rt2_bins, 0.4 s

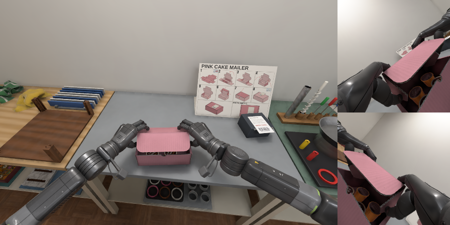R 512 -94 886, 59 39 -71, 59 40 71, 53, tips 15 13 124, 24 81 125, 6 80 126, -10 40 66, -21 39 60. L 517 85 886, 57 -42 -70, -57 41 -71, 53, tips 15 -12 125, 24 -80 125, 6 -80 125, -10 -40 66, -21 -39 59. Base. Head -3 39. Camera 100 -4 1381, 75 -4 -66, -5 -100 0

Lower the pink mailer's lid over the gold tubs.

0 128 123 127 128 128 128 120 128 128 128 128 127 129 128 128 128 128 128 128 128 128 128 133 146 148 137 139 130 98 128 131 128 128 125 129 128 126 128 128 128 128 128 128 128 128 128 128 128 128
